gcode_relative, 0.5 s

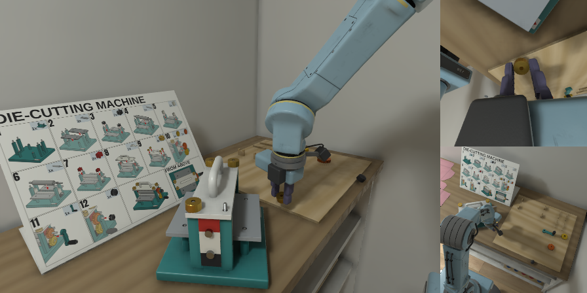R 448 9 51, 7 -13 -99, 97 -22 10, 24. Base. Camera 227 464 336, 64 -70 -32, -75 -66 -3

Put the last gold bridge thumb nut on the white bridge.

G91 G1 X-2.5 Y62.9 Z79.5 A6.8 B4.1 C28.1 S18.1
